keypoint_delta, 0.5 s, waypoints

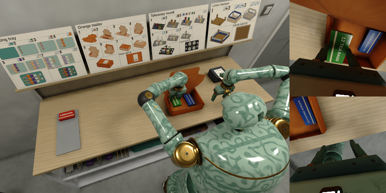R 492 844 640, 0 100 1, 96 0 27, 75. L 213 903 675, 0 100 -2, 97 0 26, 56. Base. Camera 1007, 0 79 61, 100 1 0

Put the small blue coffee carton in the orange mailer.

R500500500 L509582525509499504490500499 B500500500
